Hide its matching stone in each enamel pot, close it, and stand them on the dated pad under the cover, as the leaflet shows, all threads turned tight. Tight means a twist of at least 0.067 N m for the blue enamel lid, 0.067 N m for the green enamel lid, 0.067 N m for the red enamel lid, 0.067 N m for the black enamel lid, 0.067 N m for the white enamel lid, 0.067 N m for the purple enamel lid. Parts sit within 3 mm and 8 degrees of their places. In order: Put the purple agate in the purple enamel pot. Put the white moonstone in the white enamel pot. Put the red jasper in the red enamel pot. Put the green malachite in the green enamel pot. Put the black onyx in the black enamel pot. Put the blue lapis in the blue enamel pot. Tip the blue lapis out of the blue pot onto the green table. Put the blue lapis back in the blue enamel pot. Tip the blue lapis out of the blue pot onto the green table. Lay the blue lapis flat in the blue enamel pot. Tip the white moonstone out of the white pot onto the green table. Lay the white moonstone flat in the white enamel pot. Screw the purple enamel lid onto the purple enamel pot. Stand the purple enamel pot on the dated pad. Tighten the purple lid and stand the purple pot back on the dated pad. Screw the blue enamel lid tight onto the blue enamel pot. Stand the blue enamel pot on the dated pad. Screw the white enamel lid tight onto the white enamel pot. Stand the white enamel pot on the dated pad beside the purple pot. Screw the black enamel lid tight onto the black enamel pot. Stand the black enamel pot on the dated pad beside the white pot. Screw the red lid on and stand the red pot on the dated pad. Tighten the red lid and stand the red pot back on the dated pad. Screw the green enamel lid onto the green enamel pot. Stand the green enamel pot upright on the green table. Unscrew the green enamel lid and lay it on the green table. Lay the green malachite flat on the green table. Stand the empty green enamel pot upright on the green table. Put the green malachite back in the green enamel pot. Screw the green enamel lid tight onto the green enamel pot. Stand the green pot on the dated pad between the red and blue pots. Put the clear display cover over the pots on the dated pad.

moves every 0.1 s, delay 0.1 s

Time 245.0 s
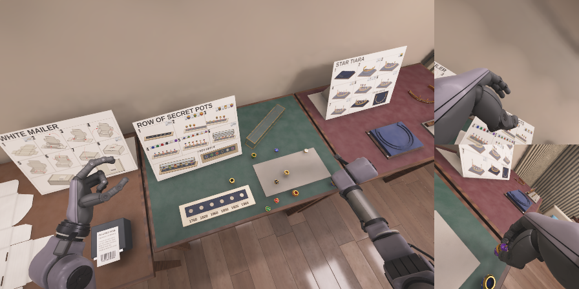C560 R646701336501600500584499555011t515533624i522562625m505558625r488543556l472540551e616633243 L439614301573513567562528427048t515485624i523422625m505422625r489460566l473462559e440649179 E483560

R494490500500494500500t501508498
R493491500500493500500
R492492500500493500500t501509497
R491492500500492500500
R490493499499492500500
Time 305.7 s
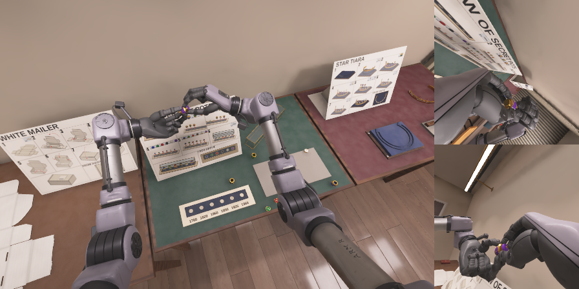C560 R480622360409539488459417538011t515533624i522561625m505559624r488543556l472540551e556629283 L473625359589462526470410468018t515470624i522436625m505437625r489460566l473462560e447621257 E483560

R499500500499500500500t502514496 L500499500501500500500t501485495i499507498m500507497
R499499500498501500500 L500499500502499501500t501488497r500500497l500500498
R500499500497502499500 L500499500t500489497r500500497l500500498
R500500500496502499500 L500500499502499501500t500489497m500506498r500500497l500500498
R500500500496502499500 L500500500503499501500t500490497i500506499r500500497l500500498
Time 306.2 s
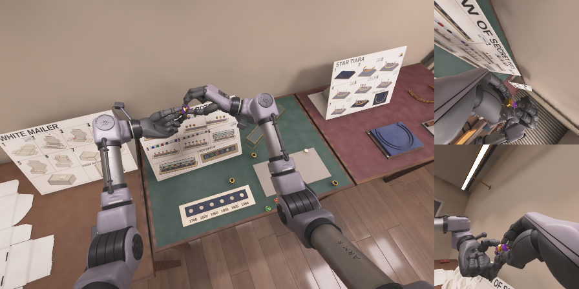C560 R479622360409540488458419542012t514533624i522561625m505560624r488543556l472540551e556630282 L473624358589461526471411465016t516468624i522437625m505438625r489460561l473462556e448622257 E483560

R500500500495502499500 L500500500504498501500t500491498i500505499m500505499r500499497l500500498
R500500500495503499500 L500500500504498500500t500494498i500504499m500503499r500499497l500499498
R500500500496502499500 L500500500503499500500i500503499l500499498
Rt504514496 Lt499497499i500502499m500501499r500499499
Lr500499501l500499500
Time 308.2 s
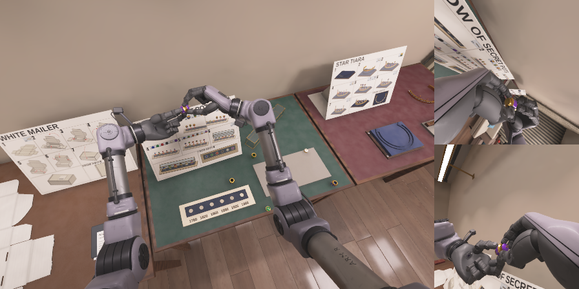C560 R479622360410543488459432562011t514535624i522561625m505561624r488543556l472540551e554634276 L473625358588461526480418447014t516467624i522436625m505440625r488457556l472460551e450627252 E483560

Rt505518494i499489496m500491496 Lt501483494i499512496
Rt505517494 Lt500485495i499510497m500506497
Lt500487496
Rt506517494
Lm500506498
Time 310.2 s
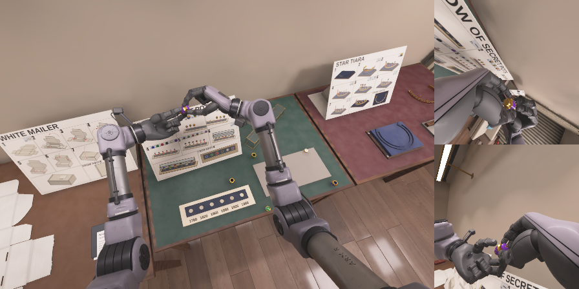C560 R479622360411543488459433562011t516534624i522561625m505559624r488543556l472540551e554635276 L473624358588461527480418446026t516473624i522432626m505433625r489460561l473461555e451627252 E483560

Rt502520492i499487495 Ll500501504
Rt502521491m500492496 Lt499502500i500498500m500498500
L499501500t499506500i500495500m500495500r500500501
R501499500m500491496 L497502499t500509500i501492500m500492500
R503498501t502523491i499486495 L494503498t500509500i501491500m500491500
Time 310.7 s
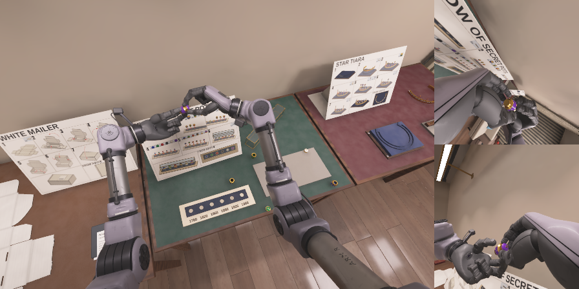C560 R479622360411543488459433562011t516535623i522561625m505559624r488543556l472540551e554634276 L472625358588461527480418446033t515477624i523429626m505429625r489460566l473462559e450627252 E483560

R505497502t502520493i499487496m500492497 L491504497
R508496502t501515495i499489497m500494498 L486507496
R510497501501500499500 L483509495500500501500
R510509497503500496500t501514496i499490497m500495498 L481515491502498503500
R509523492505499492500t501513496i499491497 L480521486503496506500
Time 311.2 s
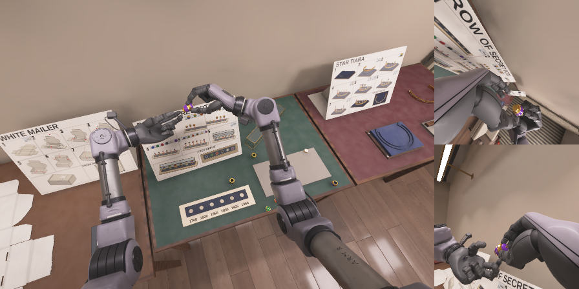C560 R483621361411544488459433561011t515534624i522561625m505559624r488543556l472540551e556634277 L466628356588461527481418446048t515484624i523422626m505422625r489460566l473462559e447628250 E483560

R509533486507498489500i499492497m500496498 L479527480504494508500
R511537483508498487500t501512496 L477529476505493510500
R513539482509497486500m500497498 L476529472505493511500
R515542480509496485500 L475530468505493513500
R518543478510496484500t502514496m500495498 L476531463506494514500
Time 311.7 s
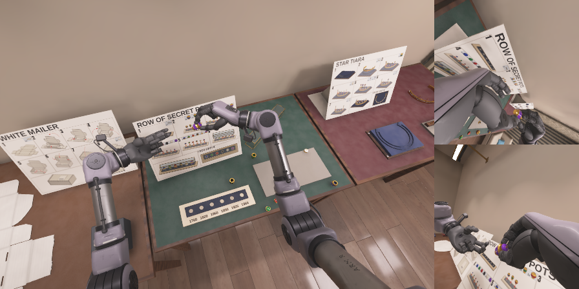C560 R489639354423563493443436551012t515534624i522561625m505560624r488543556l472540551e560639270 L455642345590474534501421438048t515484624i523422626m505422625r489460566l473462559e443637237 E483560

R520543476510495483500t502516495i499490497m500494498 L477530459506494515500
R522544475510494483500t503519493i499488496m500492497 L479528454506495517500
R522543474509493483500t503520492 L481524452506496518500
R525543473509492482500i499488495 L484520449507498519500
R526541471508491482500t502519493 L488516446507499520500
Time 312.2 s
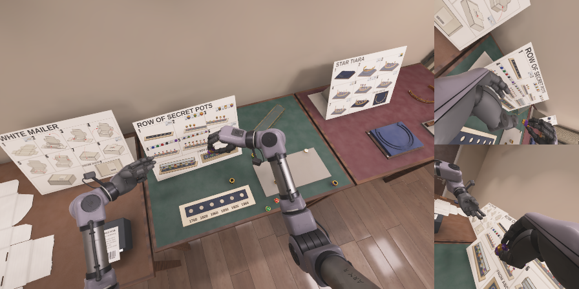C560 R501662341445584499421449533011t515534624i522561625m505560625r488543556l472540551e565645259 L444657323591498541529433432048t515484624i523422626m505422625r489460566l473462559e440647212 E483560

R528538471508491483500t502518493 L492511445507501520500
R529536470508490483500 L496507444508502520500
R529533470507490484500 L501502446508504519500
R528529472506490485500 L505497449507505518500
R528526474505490486500t503520493m500492496 L509492453507506517500
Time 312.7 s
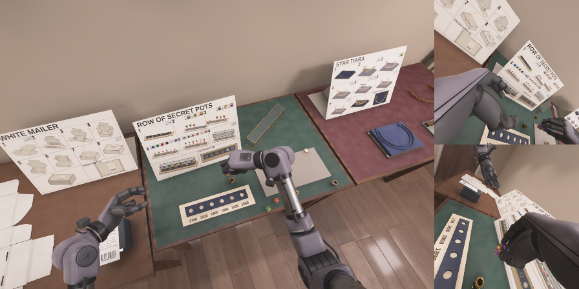C560 R517682326471596505405471513011t515534624i522561625m505559624r488543556l472540551e570649247 L441662295588525540547457423048t515484624i523422626m505422625r489460566l473462559e437648181 E483560

R526524474504490486500 L511490457506506515500
R524526476503490487500 L512489463506506513500
R521528479503492490500 L511488469505506511500
R513525487502495494500 L507492482503504506500
R505519495 L503497494
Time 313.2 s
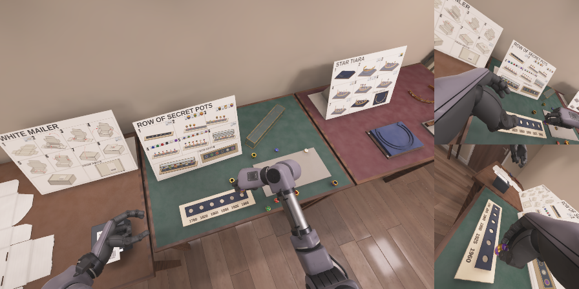C560 R530697314491599509400491496011t515534624i522561625m505559624r488543556l472540551e574651235 L447657274583543535547477415048t515484624i523422626m505422625r489460566l473462559e435640156 E483560

R500512501
R500507502 L500500501
R500504500
hold
hold
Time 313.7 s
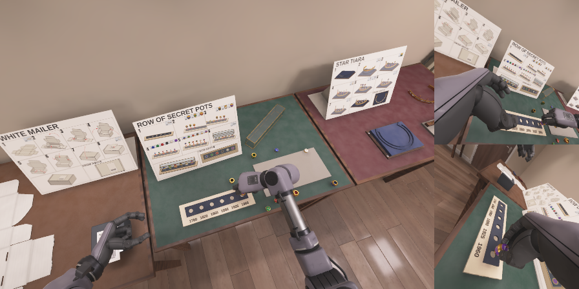C560 R530701314491599509400492495011t515534624i522561625m505559624r488543556l472540551e573651235 L447657274583543535547477415048t515484624i523422626m505422625r489460566l473462559e435640156 E483560

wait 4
R500504500t502519493
R500508500
R500508500501500499500
R500506500
R500505500
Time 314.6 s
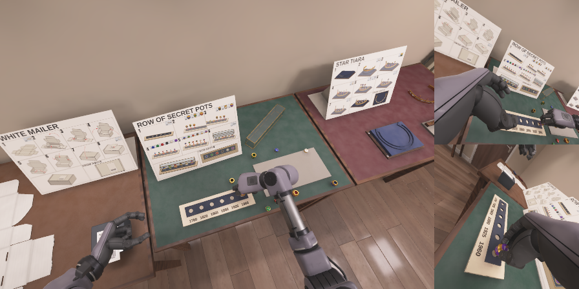C560 R530703314492599510400492495011t515534624i522561625m505559624r488543556l472540551e573651235 L447657274584543535547477415048t515484624i523422626m505422625r489460566l473462559e434640156 E483560

R500504500
R500503500
R500503500
R501504500
R500503500
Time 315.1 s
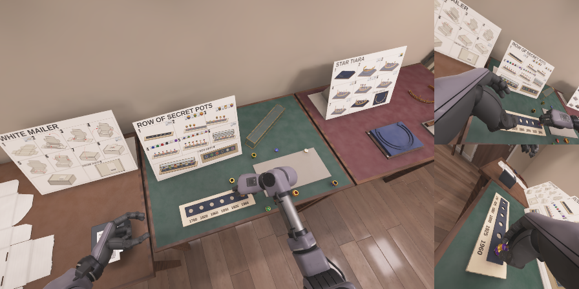C560 R530705314492599510400493495011t515534624i522561625m505559624r488543556l472540551e572651235 L447657274584543535547477415048t515484624i523422626m505422625r489460566l473462559e435640156 E483560

R500502500
hold
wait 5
Rt501510497i500494498m500496498
Rt500499500i500499500m500499500
Ri500501500m500501500
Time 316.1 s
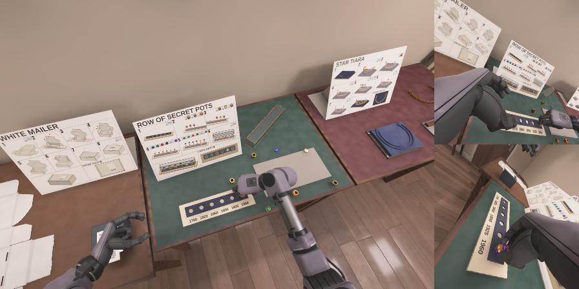C560 R530706314492599510400493495012t515534624i522561625m505559624r488543556l472540551e572651235 L447657274584543535547477415048t515484624i523422626m505422625r489460566l473462559e435640156 E483560

hold
Rt500500499i500501500m500501500
R500501500t500499500i500501500m500501500
Rt500495500i500505500m500505500
Rt500493500i501507500m500507500r500498505l500499504
Rt500494500i500505500r500499505l501497505
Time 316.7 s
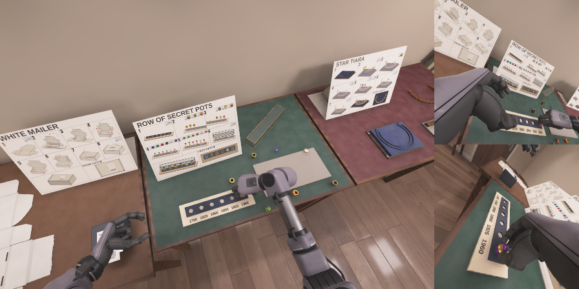C560 R530706314492599510400493495021t515529624i522566625m505564624r488542556l472540551e572651235 L447657274584543535547477415048t515484624i523422626m505422625r489460566l473462559e435640156 E483560

Rt500498501i500501501m500502501r500499505l501498506
Rr500499505l500499505
Ri500499500r500499505
Rl500500502
hold
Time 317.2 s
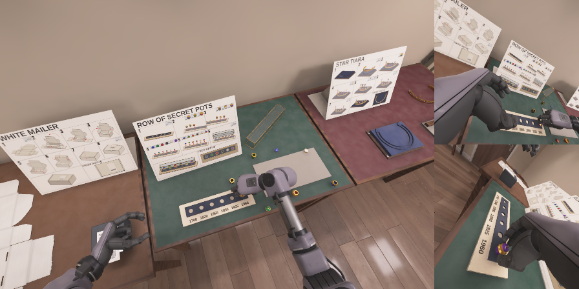C560 R530706314492599510400493495027t515525625i522568625m505567625r489540565l473538559e572651235 L447657274584543535547477415048t515484624i523422626m505422625r489460566l473462559e434640156 E483560

Rm500501500
R501495501
R502485502
R510481512499506501500
R521486526498515501500
R531493538497525501500
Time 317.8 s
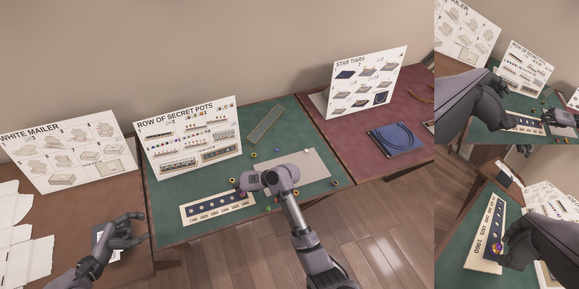C560 R533701317492599510400492501028t515526625i522568625m505568625r489540566l473538559e574651236 L447657274584543534547477415048t515484624i523422626m505422625r489460566l473462559e435640156 E483560

R535498542496532501500
R535502543496536501500
R535503542496538501500
R535504542496539501500
R533503541497539500500
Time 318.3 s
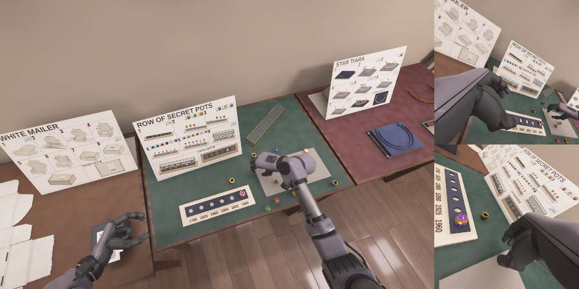C560 R551701338495600505418493557028t515526625i522568625m505568625r489540566l473538559e585647244 L447657274584543535547477415048t515484624i523422626m505422625r489460566l473462559e434640156 E483560

R534504542497539499500
R534504542498539498500
R534505542498537498500
R534506542498534498500
R529507536499526498500
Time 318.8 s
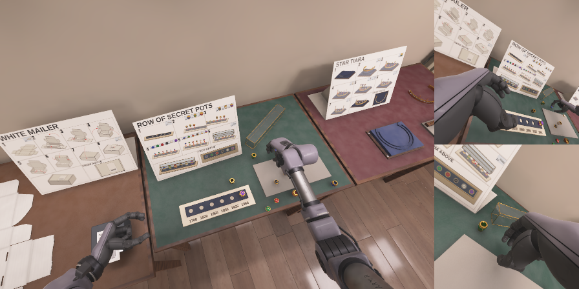C560 R569703360497600501472498596028t515526625i522568625m505568625r489540566l473538559e582645255 L447657274583543535547477415048t515484624i523422626m505422625r489460566l473462559e435640156 E483560

R522508528500519498500
R513507517500511498500
R505504507500505498500
hold
hold
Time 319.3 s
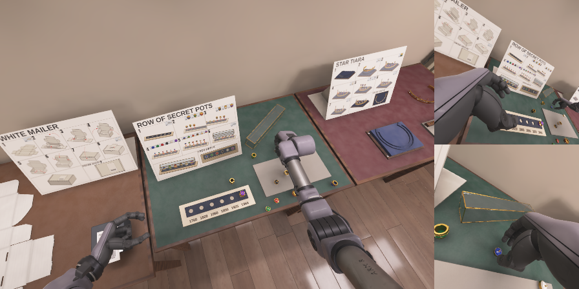C560 R577705370500600500496500600028t515526625i522568625m505568625r489540566l473538559e577640267 L447657274584543535547477415048t515484624i523422626m505422625r489460566l473462559e435640156 E483560

hold
hold
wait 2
R500505501
R500510501
R500512501
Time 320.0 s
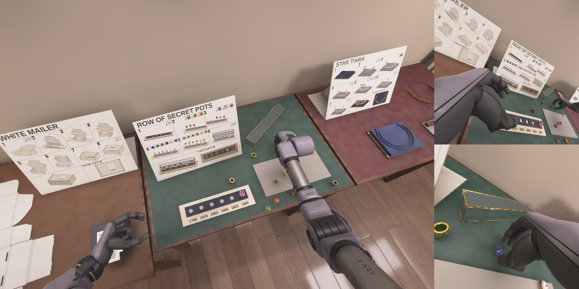C560 R577707370500600500496500600028t515526625i522568625m505568625r489540566l473538559e577640267 L447657274584543535547477415048t515484624i523422626m505422625r489460566l473462559e434640156 E483560

R500511501
R500510501
R500508501
R500506500
R500503500
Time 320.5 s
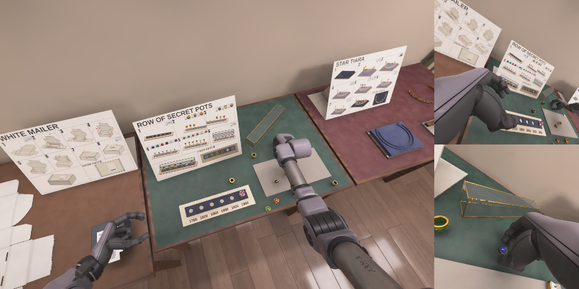C560 R577712371500600500495500600028t515526625i522568625m505568625r489540566l473538559e575639269 L447657274584543535547477415048t515484624i523422626m505422625r489460566l473462559e435640156 E483560

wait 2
Rt500505500i500497500m500496500
Rt500506500i500496500m500495500
Rt500507500i500496500m500495500
R500501500t500506499i500495500m500495500
Ri500495500m500495500
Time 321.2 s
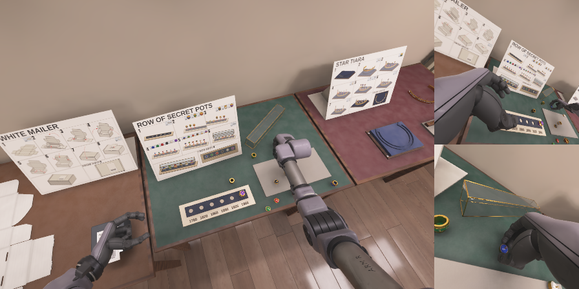C560 R577712371500600500495500600019t515530625i522564625m505564625r489540566l473538559e575639269 L447657274584543535547477415048t515484624i523422626m505422625r489460566l473462559e435640156 E483560

Ri500499500m500499500
Rt501506498i500499499m500499499r500500499
Rt501511497i500497498m500497498r500500497l500500498
Rt501512497i500495498m500496498
Rt501510497i500494498r500500497l500500497
